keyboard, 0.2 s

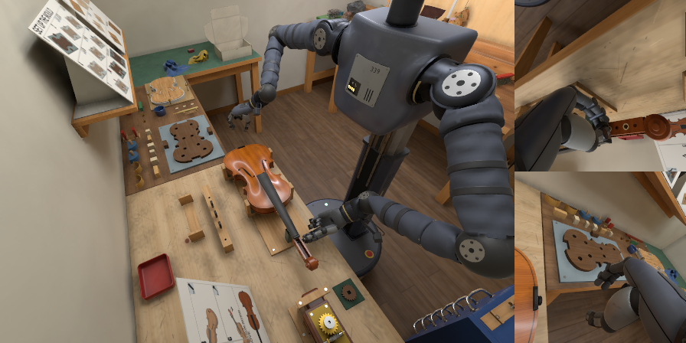R -123 667 901, -16 99 5, -96 -17 22, 41, tips 15 19 125, 24 75 126, 7 75 125, -10 40 66, -22 39 60. L 126 733 376, -91 0 -41, 14 -94 -32, 3, tips 15 -38 124, 23 -56 125, 7 -56 125, -10 -41 62, -21 -40 56. Base. Camera 1610, -4 73 68, 100 6 0

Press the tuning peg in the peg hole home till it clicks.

R> x1 L> x3 ring 0 0 -1 little 0 0 -1
